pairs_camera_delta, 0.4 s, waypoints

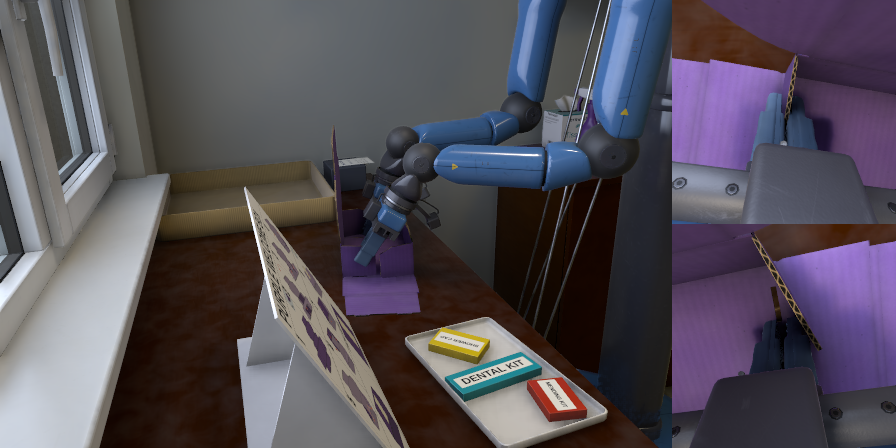R 80 15 1353, -32 89 33, 2 -34 94, 7. L 54 66 1138, -49 81 31, 2 -35 94, 6. Base. Camera 503, -5 -94 -34

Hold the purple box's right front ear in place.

R: position x=+0 y=+6 z=+3 rotation rx=+0.4 ry=+0.1 rz=+0.2 | L: position x=+0 y=+3 z=+1 rotation rx=+0.0 ry=+0.2 rz=-0.5 grip=+15 | base forward=+0 left=+0 turn_left=+0.0
